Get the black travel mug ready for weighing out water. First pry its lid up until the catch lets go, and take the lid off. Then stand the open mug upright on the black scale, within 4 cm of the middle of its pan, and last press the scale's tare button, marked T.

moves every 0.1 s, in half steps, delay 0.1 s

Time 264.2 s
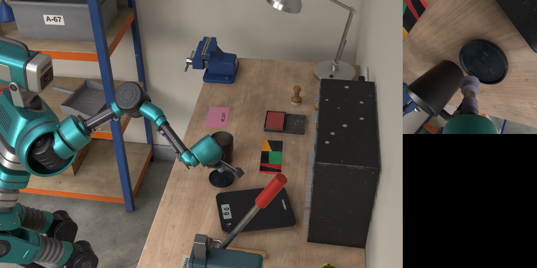C537 R502794593520583551465555424040e437740613

R493488510520482475500
R493490510519482473500
R493490510519482473500
R495492510519484473500
R495492512519486472500
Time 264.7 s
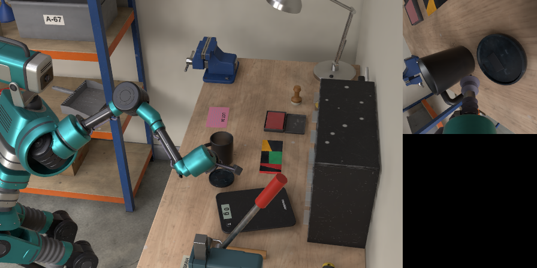C537 R501791596527566570493574433040e436736609

R493494512519486472500
R491494513518486470500e500492479
R493496512516488470500
R494498514516488470500
R494500514518490470500
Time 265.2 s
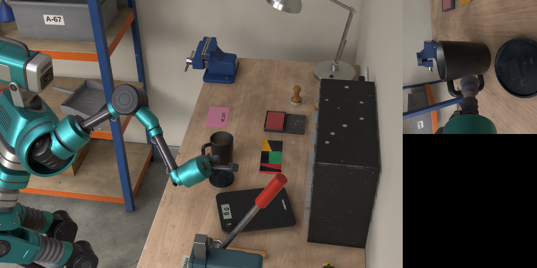C537 R499789599533545583523582447040e436735605

R496502514518492468500
R496504514516494468500
R498508513516494468500
R500510513518494468500
R501510510516496470500
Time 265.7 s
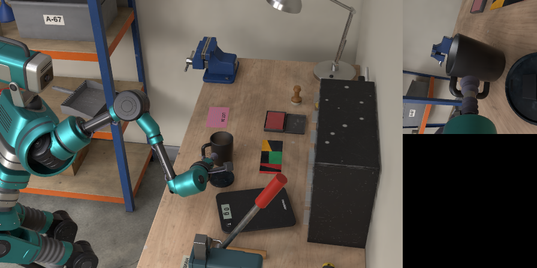C537 R498790603536523591549578461040e438737601

R501506504509498481500
R500502500
hold
hold
R503500512
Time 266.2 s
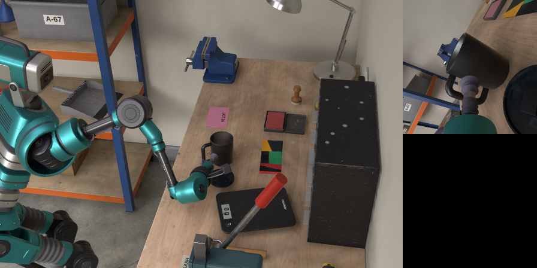C537 R498792605536508593563571469040e440740599

R507500523501500502500
R507502525
R508502521500502500460
R507500517
R506500515500500500500
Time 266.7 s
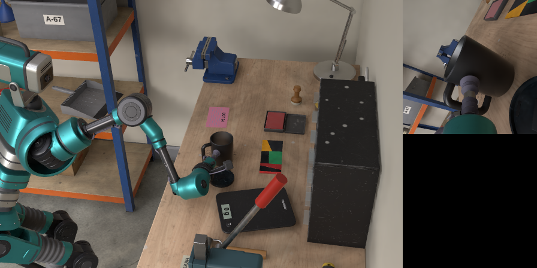C537 R499792610537508593563572469040e440740601

R505500509
R502500506
R501500504
hold
hold
